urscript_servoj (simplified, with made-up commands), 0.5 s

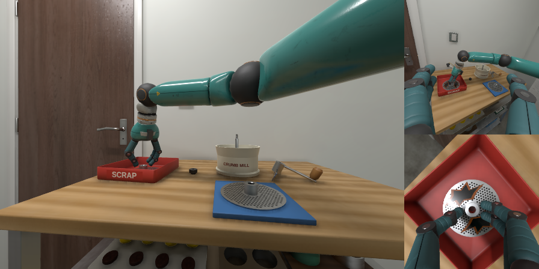R joints 112 35 -72 58 -102 76 -58, 708 -50 43, 34 7 -94, 29 -96 3, 31, tips 0 -24 145, 12 24 146, -12 24 147. L joints 46 58 29 131 -76 61 -90, 440 179 318, 48 -87 -7, -87 -49 8, 126, tips 0 75 145, 12 -74 147, -12 -74 147. Torso joints 393. Base. Head -25 0. Camera 179 -38 141, 91 -42 0, -42 -91 0
right: servoj([1.9573, 0.6086, -1.2536, 1.0122, -1.7889, 1.3284, -1.0182])
right: rq_move(192)
right: set_thumb([0.000, -0.024, 0.145])
right: set_index([0.012, 0.024, 0.146])
right: set_middle([-0.012, 0.024, 0.147])
left: servoj([0.8001, 1.0147, 0.5012, 2.2883, -1.3317, 1.0655, -1.5647])
left: rq_move(0)
left: set_thumb([0.000, 0.075, 0.145])
left: set_index([0.012, -0.074, 0.147])
left: set_middle([-0.012, -0.074, 0.147])
set_torso([0.393])
set_base([0.000, 0.000, 0.0000])
set_head([-0.4361, 0.0014])

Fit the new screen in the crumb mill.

right: servoj([1.9370, 0.8996, -1.1746, 1.4365, -1.6776, 1.4127, -1.0836])
right: rq_move(177)
right: set_thumb([0.000, -0.029, 0.145])
right: set_index([0.012, 0.027, 0.146])
right: set_middle([-0.012, 0.027, 0.147])
left: servoj([0.7990, 1.0141, 0.5024, 2.2877, -1.3308, 1.0662, -1.5661])
set_base([0.000, 0.000, -0.0001])
set_head([-0.4361, 0.0001])
